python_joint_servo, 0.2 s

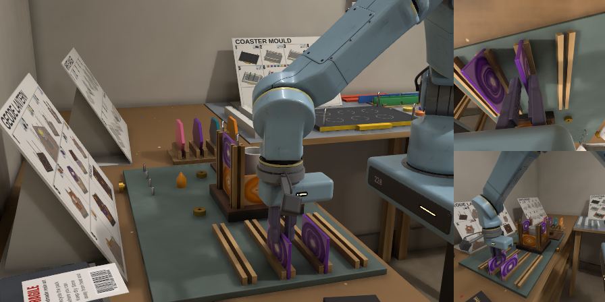R joints -51 51 -37 94 23 57 74, 551 264 69, 0 0 -100, 100 0 0, 12. Torso joints 530. Base. Camera 806 905 406, -25 -92 -29, -97 26 0
arm.servo_j([-0.896, 0.890, -0.641, 1.635, 0.402, 0.987, 1.283])
arm.gripper.move(0.012)
torso.move(0.530)
base.move(0.000, 0.000, 0.000)

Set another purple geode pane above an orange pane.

arm.gripper.move(0.000)
